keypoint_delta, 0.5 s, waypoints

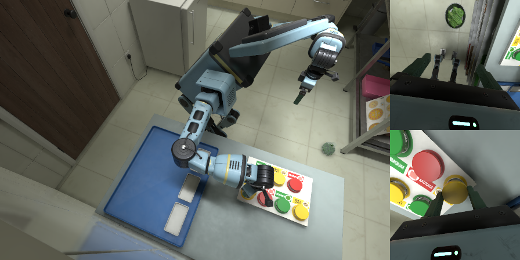R 248 935 226, 0 100 0, -84 0 -54, 57. L 502 755 640, 0 100 0, -52 0 -85, 110. Base. Camera 1009, 0 86 50, 100 0 0

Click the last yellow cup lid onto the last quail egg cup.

R508510484477498519492498529 B500500500
